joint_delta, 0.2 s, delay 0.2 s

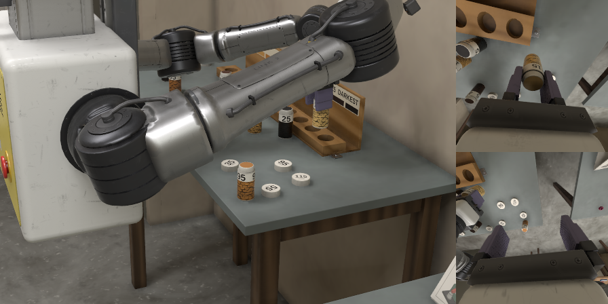R joints 108 2 -92 63 -73 97 -118, 577 52 1120, 0 0 -100, 0 -100 0, 94. L joints 73 37 -60 87 70 -103 43, 610 240 965, 10 0 -99, 0 -100 0, 34. Torso joints 428. Base. Camera -179 -1073 1518, 36 84 -41, 92 -39 1

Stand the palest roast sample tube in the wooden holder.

R499500500500500500500500 L509500496499508497502494
